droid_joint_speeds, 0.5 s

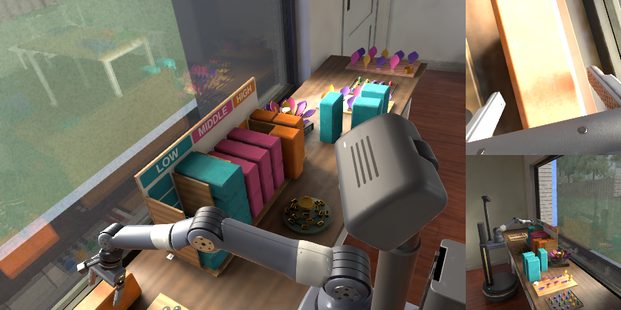R joints -19 75 24 22 61 100, 746 311 121, 22 41 -88, 97 -2 23, 105. Torso joints 576. Base. Camera -92 531 1094, 52 -61 -60, -82 -54 -16

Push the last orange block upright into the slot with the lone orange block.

[-0.04, 0.07, -0.03, -0.01, -0.05, 0.03, 0.17, 0.000, 0.000, 0.000, 0.000]
